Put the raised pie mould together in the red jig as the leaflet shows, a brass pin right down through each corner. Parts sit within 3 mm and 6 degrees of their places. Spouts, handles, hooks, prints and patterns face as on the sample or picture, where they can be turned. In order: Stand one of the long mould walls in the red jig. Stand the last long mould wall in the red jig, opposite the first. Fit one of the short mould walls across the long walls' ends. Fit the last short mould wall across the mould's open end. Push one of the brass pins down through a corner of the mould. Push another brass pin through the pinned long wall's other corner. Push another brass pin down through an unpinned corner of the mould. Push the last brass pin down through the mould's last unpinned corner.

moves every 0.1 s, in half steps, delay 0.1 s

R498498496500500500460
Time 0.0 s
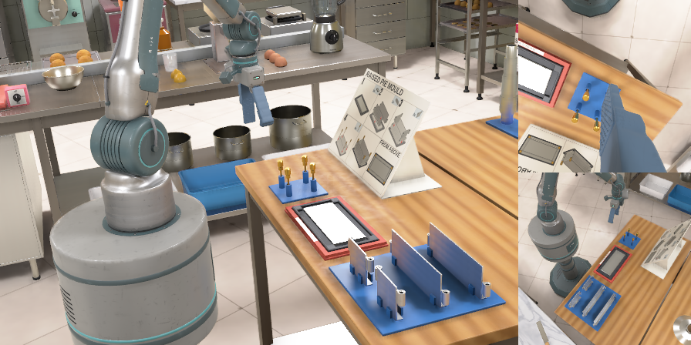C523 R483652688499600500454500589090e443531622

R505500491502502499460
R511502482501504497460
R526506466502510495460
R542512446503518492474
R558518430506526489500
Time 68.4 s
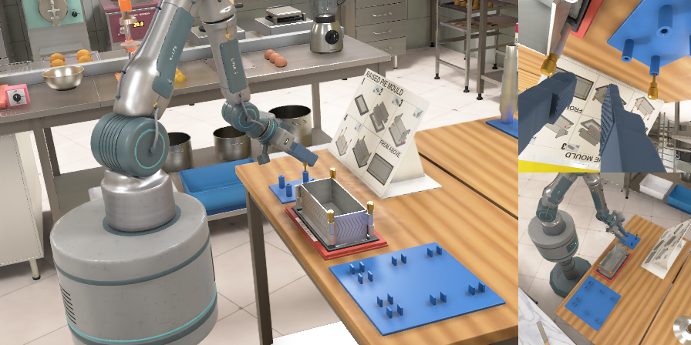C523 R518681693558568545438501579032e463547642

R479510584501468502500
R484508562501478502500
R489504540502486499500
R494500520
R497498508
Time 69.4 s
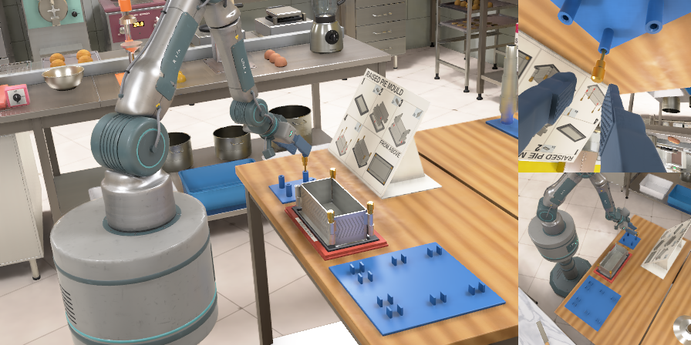C523 R514683712547568557422501563032e464551647

R504504505
R509512511
R517522519
R522528521
R521524517
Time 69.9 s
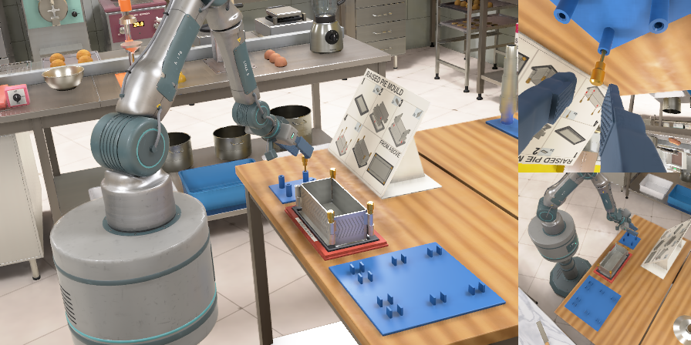C523 R517687715547568557422501563032e467556650

R514516511
R509508505
R504502500
hold
hold
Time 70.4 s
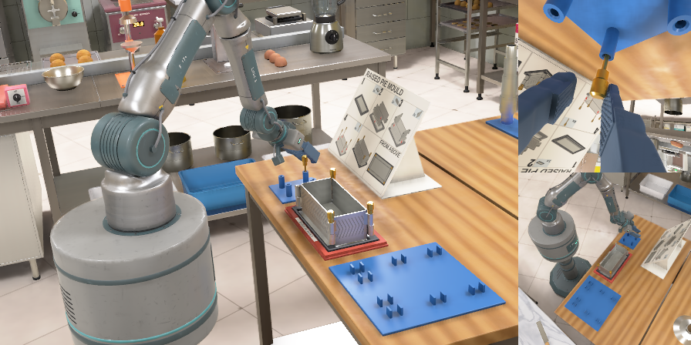C523 R520691718547568557422501563032e469559652

R499498498500500500468
hold
hold
hold
hold
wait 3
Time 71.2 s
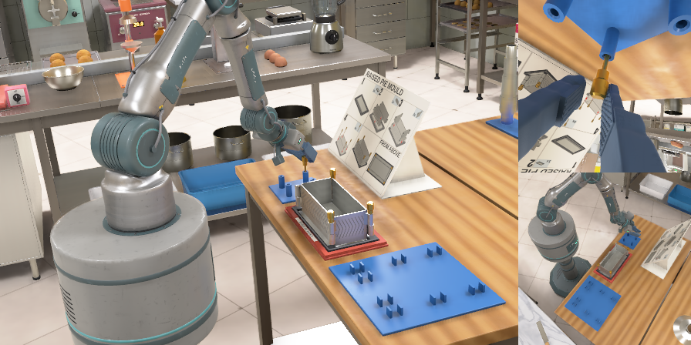C523 R520691718547568557422501563015e469559652

hold
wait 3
R498484496
R500468496
R500444496
R500428489500504500500
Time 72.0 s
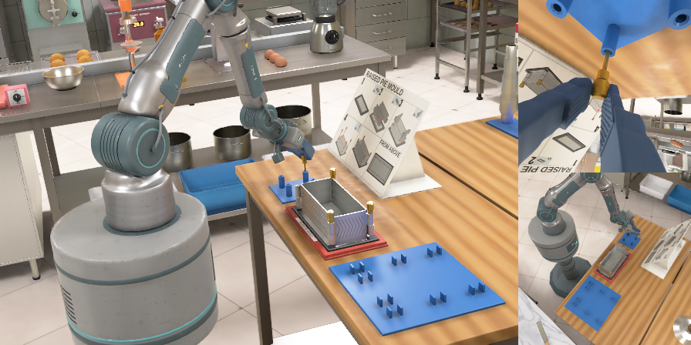C523 R520685718547568557422501563015e467555649

R497426460500516500500
R491440427500528500500
R491454401502538499500
R490466386502546499500
R490476380502552499500
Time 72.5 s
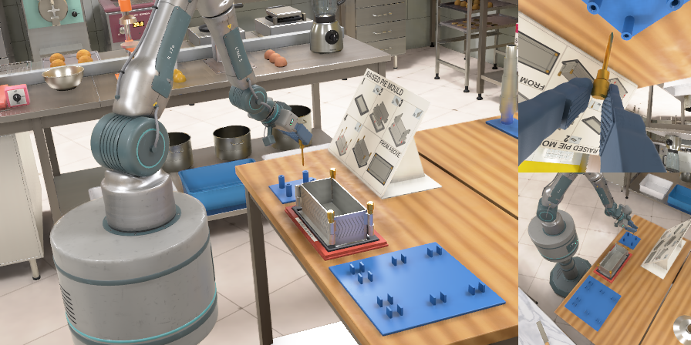C523 R519672702557567547437499578015e457542637

R489482378499552498500
R489486389499544498500
R490490404500534500500
R493498426500524500500
R494502448499516498500
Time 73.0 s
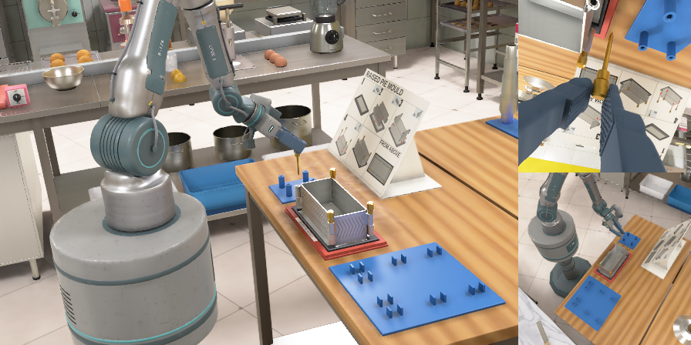C523 R516668675570567523470498595015e451537631

R496504471
R498504486500504500500
R499502494
hold
hold
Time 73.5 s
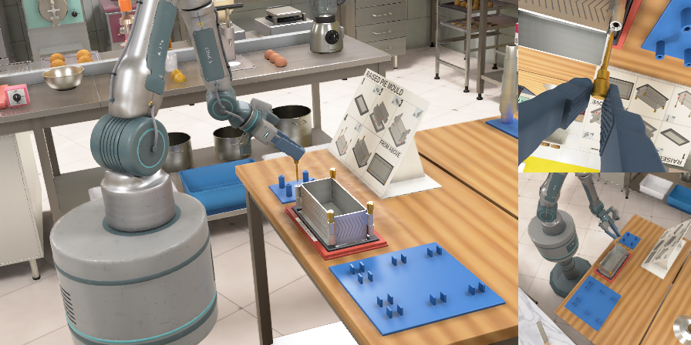C523 R515670670572567519476499597015e451537632

R499506498502502499500
R497516499504502498500
R497524499504502498500
R498528496
R498530496
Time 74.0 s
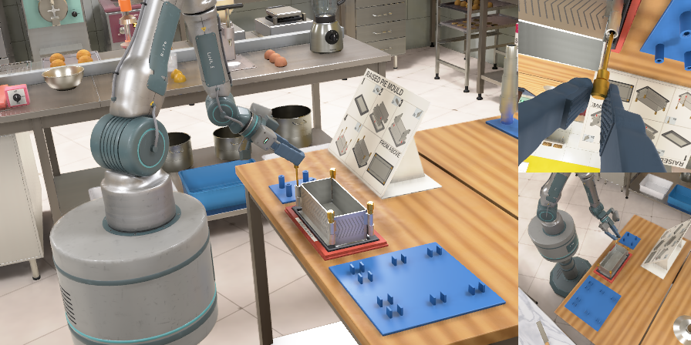C523 R515675670573566519477497597015e455541637

R498530496
R499530498
R499530498
R498528496
R498524496
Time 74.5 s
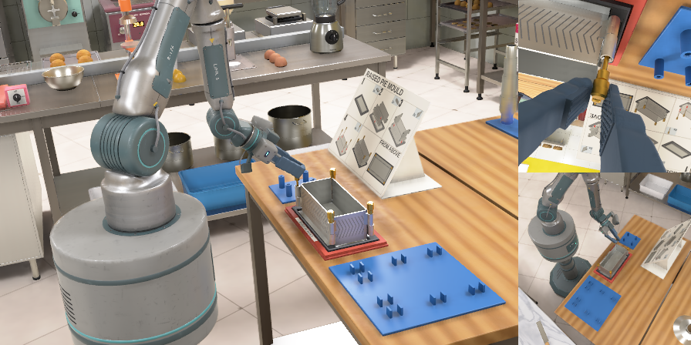C523 R515683670573566519477497597015e460547644

R498518496
R499510498
R499502498
hold
hold
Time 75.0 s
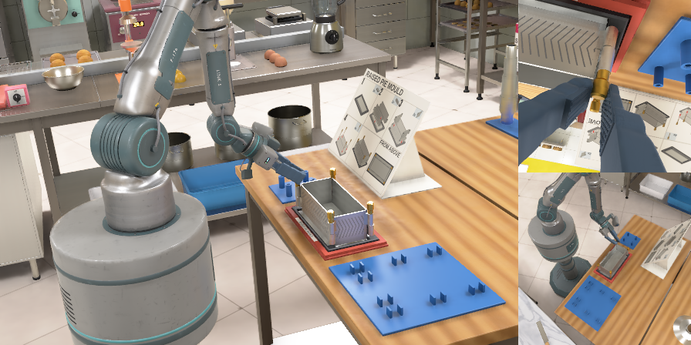C523 R515686670573566519477497597015e461550647

R498500496500500500517
hold
hold
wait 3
R498490501
R498478505
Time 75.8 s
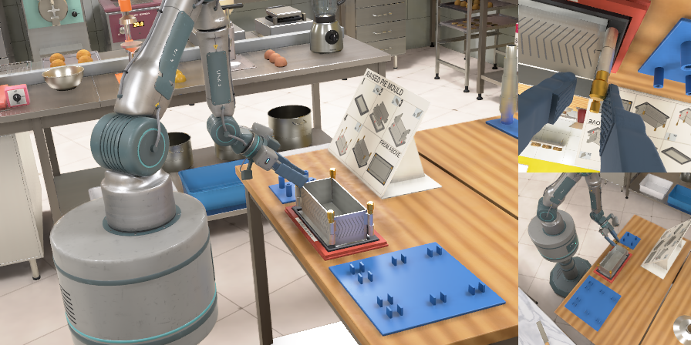C523 R515686670573566519477497597032e461550647

R498454505
R498426501
R499406498
R500400496
R501410497
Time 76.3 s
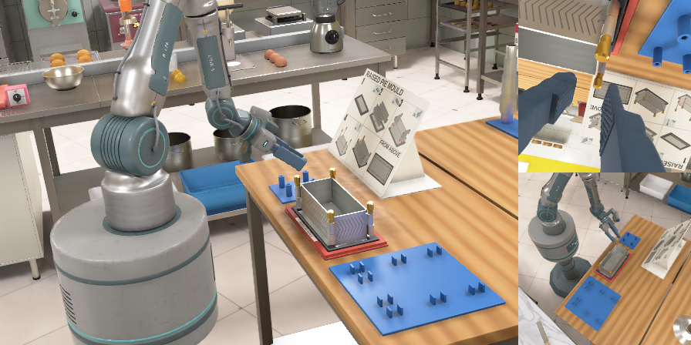C523 R515667671573566519477497597032e450536631

R499432498
R500456500
R502474499
R501486497
hold
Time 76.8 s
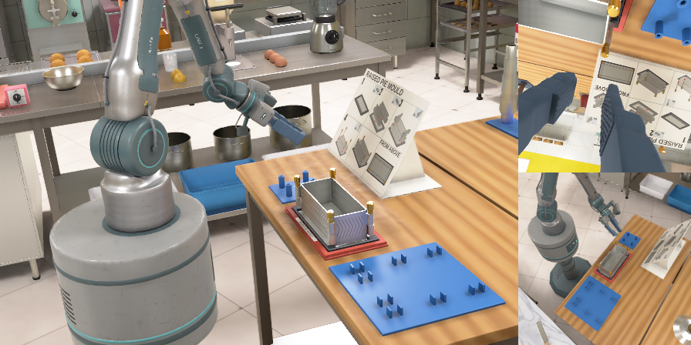C523 R515657671573566519477497597032e443531621

hold
hold
hold
hold
hold
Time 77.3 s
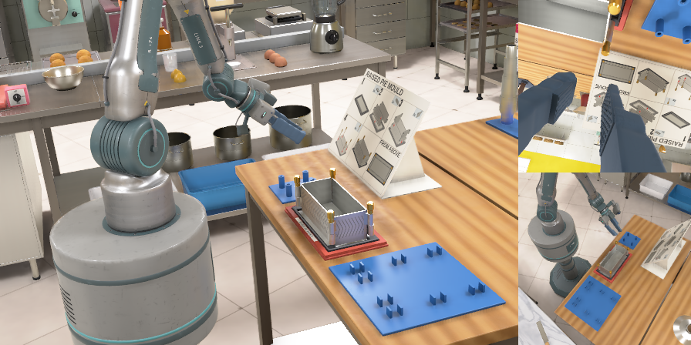C523 R515657671573566519477497597032e443530621

hold
hold
hold
hold
hold
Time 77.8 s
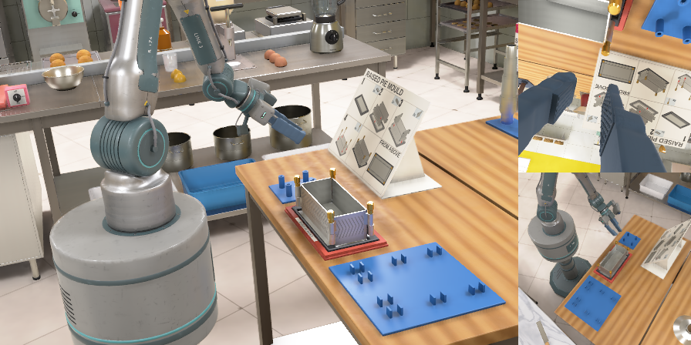C523 R515657671573566519477497597032e443530621

done
